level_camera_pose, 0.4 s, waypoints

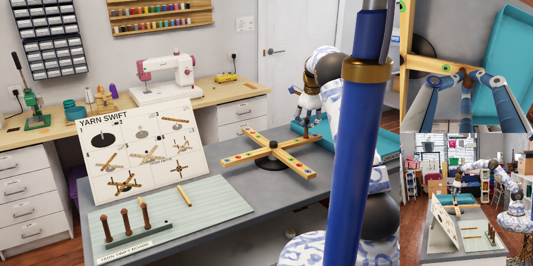R 382 513 1139, 2 97 26, 99 -6 11, 10, tips 0 -13 146, 12 6 146, -10 5 146. Base. Camera 641, -3 42 91, 100 8 0
R596628535502597526599494511010t500500500i500500500m500500500 B500500500

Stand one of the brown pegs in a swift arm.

R596628535502597526599494511013t500498500i502501500m498501500
